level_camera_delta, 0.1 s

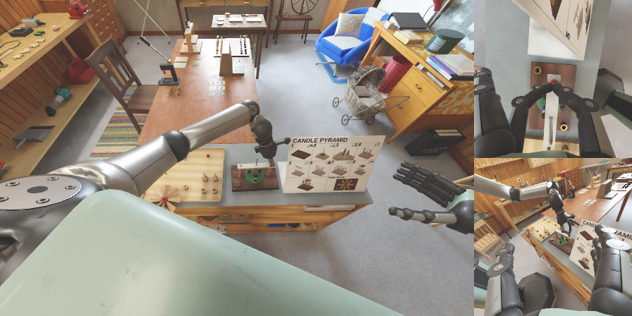R 400 390 169, -77 27 58, 63 14 77, 126, tips 0 -75 145, 23 74 147, 0 74 147, -23 74 147. L 164 675 442, 32 95 3, 6 1 -100, 0, tips 0 8 144, 23 -96 135, 0 -6 146, -23 -94 136. Base. Head 22 56. Camera 835, 0 83 56, 100 0 0

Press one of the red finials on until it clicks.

R501500501500500500500 L499511499499500501500t500495498i500502501m500508497r500502501 B500500500 E500499
